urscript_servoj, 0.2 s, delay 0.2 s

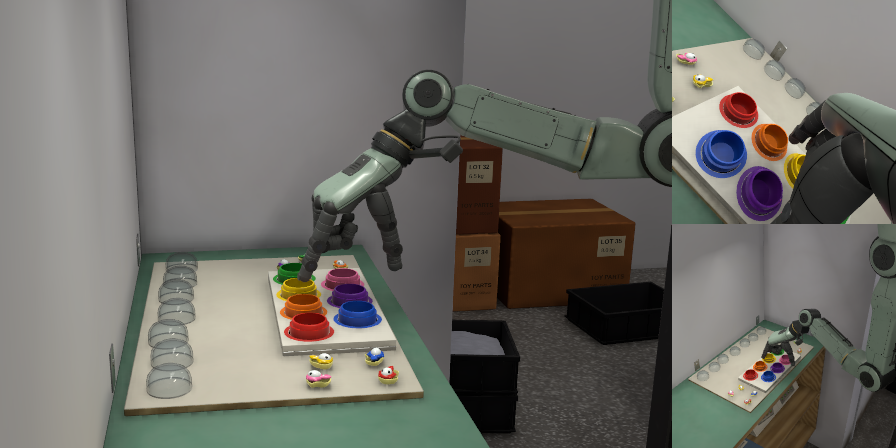R joints 33 -9 114 20 -74 -33, 468 -149 78, 0 0 -100, 100 0 0, 82, tips 19 -13 147, 19 125 148, 8 52 90, -13 48 80. Torso joints 796. Base. Camera 906 919 464, -35 -90 -27, -93 36 1
servoj([0.5678, -0.1542, 1.9949, 0.3454, -1.2872, -0.5704])
rq_move(73)
set_thumb([0.019, -0.013, 0.147])
set_index([0.019, 0.125, 0.148])
set_middle([0.008, 0.052, 0.090])
set_ring([-0.013, 0.048, 0.080])
set_torso([0.796])
set_base([0.000, 0.000, 0.0000])

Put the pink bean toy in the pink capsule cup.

servoj([0.5032, -0.1575, 1.9977, 0.3005, -1.2618, -0.4923])
rq_move(100)
set_thumb([0.019, -0.002, 0.149])
set_index([0.019, 0.120, 0.150])
set_middle([0.007, 0.052, 0.090])
set_base([0.000, 0.000, -0.0003])
